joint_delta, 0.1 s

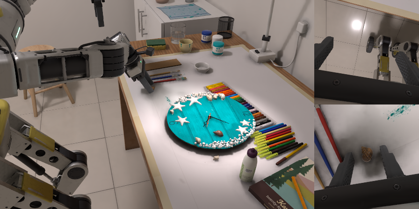R joints 80 -16 -104 62 -124 80 -79, 493 126 20, 48 -12 -87, -25 -97 -1, 46. L joints 101 74 -77 119 105 -109 47, 345 318 238, 0 0 -100, 0 -100 0, 110. Torso joints 321. Camera 281 -778 589, 21 79 -58, 96 -26 -1

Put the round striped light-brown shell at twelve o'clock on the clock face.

R494501505498492500497500 L501500500499501499500500
